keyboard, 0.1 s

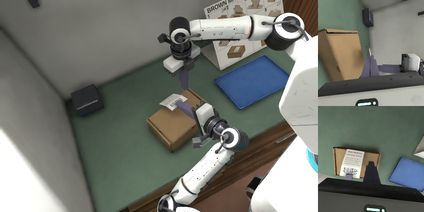R 0 672 559, 0 100 0, 79 0 62, 0. L -23 668 467, -57 33 75, -20 -95 26, 0. Base. Camera 833, -12 81 57, 99 15 0

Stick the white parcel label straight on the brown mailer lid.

L> d4 s1 x1
